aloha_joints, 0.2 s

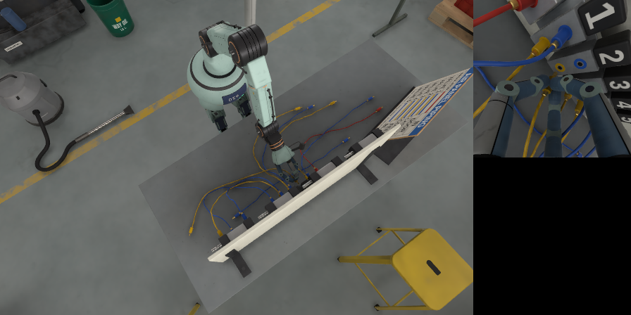R joints 5 42 117 -6 -40 63, 628 -47 933, 83 -2 -55, 25 -88 41, 4, tips 0 -12 146, 5 2 144, -8 9 147. Torso joints 314. Base. Camera 837 -365 2083, -35 14 -93, 55 83 -8
[0.096, 0.726, 2.044, -0.100, -0.697, 1.098, 0.03, 0.000, -0.012, 0.146, 0.005, 0.002, 0.144, -0.008, 0.009, 0.147, 0.314, 0.000, 0.000, 0.000]

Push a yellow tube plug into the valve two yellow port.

[0.070, 0.755, 2.050, 0.006, -0.779, 1.054, 0.00, 0.000, -0.004, 0.143, 0.000, 0.001, 0.141, 0.001, 0.000, 0.141, 0.314, 0.000, 0.000, 0.000]
